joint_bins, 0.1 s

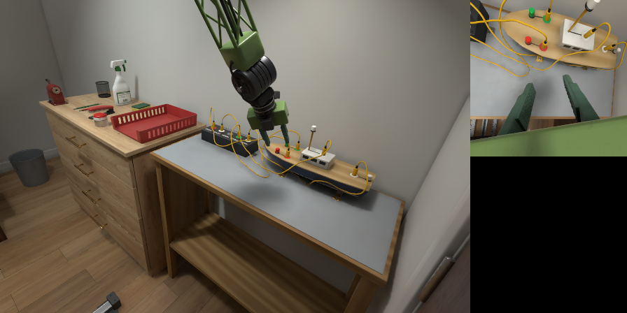R joints 6 50 99 74 6 -128, 1014 -71 1024, 50 4 -86, 66 -66 35, 52. Torso joints 816. Base. Camera 550 -621 1345, 43 77 -48, 88 -46 6

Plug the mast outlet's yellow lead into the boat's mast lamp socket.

done
